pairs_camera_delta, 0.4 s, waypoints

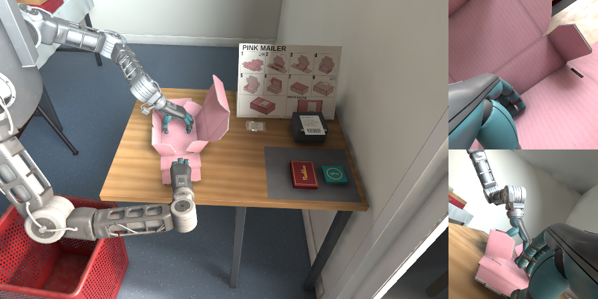R -156 86 1086, -11 3 99, -7 -100 2, 32, tips 13 23 125, 21 70 125, 4 69 125, -12 70 122. L -186 -74 1281, -1 72 70, -99 8 -10, 70, tips 11 -2 124, 21 -88 125, 3 -86 125, -12 -89 122. Base. Camera 861, 2 -72 -70

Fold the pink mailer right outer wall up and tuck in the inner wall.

R: position x=-4 y=-16 z=+4 rotation rx=+1.0 ry=-0.4 rz=+0.1 grip=-18 thumb thumb_x=+4 thumb_y=+22 thumb_z=-6 index index_x=+0 index_y=+0 index_z=+0 middle middle_x=+0 middle_y=-1 middle_z=+1 ring ring_x=+0 ring_y=+0 ring_z=+0 | L: position x=-7 y=+12 z=+13 rotation rx=-0.3 ry=+0.2 rz=+0.1 grip=-3 thumb thumb_x=+4 thumb_y=-4 thumb_z=+1 index index_x=+0 index_y=+1 index_z=+1 middle middle_x=+1 middle_y=-2 middle_z=+1 ring ring_x=+0 ring_y=+0 ring_z=+0 | base forward=+0 left=+0 turn_left=+0.0
